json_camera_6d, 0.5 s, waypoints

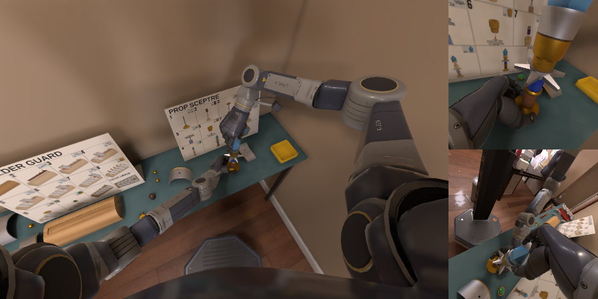R 39 -27 672, 0 54 84, -61 67 -43, 33, tips 15 14 124, 15 80 126, 6 43 72, -10 41 61, -21 39 57. L 35 80 847, 69 17 71, 31 81 -50, 29, tips 22 -16 125, 18 -76 125, 6 -45 63, -10 -43 56, -22 -42 51. Base. Camera 1573, 0 -54 -84
{"right": {"position": [0.039, -0.027, 0.672], "rotation": [0.796, 0.513, -0.321, -0.605, 0.671, -0.429], "gripper": 0.033, "thumb": [0.015, 0.014, 0.124], "index": [0.015, 0.080, 0.126], "middle": [0.006, 0.043, 0.072], "ring": [-0.010, 0.041, 0.061], "little": [-0.021, 0.039, 0.057]}, "left": {"position": [0.035, 0.080, 0.847], "rotation": [0.660, -0.557, -0.503, 0.306, 0.812, -0.497], "gripper": 0.029, "thumb": [0.022, -0.016, 0.125], "index": [0.018, -0.076, 0.125], "middle": [0.006, -0.045, 0.063], "ring": [-0.010, -0.043, 0.056], "little": [-0.022, -0.042, 0.051]}, "base": [0.000, 0.000, 0.000]}

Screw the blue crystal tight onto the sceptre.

{"right": {"position": [0.040, -0.028, 0.673], "rotation": [0.901, -0.368, 0.230, 0.434, 0.760, -0.483], "gripper": 0.033, "thumb": [0.014, 0.013, 0.124], "index": [0.015, 0.080, 0.126], "middle": [0.006, 0.043, 0.074], "ring": [-0.010, 0.040, 0.066], "little": [-0.021, 0.039, 0.059]}, "left": {"position": [0.033, 0.090, 0.858], "rotation": [0.672, -0.564, -0.479, 0.311, 0.803, -0.509], "gripper": 0.014, "thumb": [0.016, -0.032, 0.122], "index": [0.016, -0.065, 0.124], "middle": [0.006, -0.045, 0.063], "ring": [-0.011, -0.043, 0.056], "little": [-0.021, -0.041, 0.051]}, "base": [0.000, 0.000, 0.000]}
